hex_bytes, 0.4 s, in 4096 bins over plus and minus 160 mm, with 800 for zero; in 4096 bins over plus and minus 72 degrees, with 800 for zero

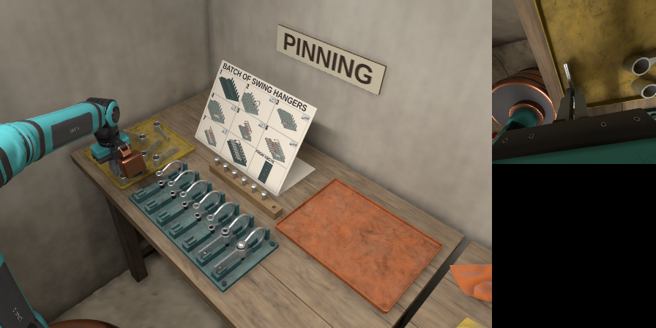R -413 861 943, 0 100 -1, 71 0 71, 5. Base. Camera 900, 0 66 75, 100 0 0

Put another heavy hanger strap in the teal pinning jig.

75E81769C800800800FEF800800800
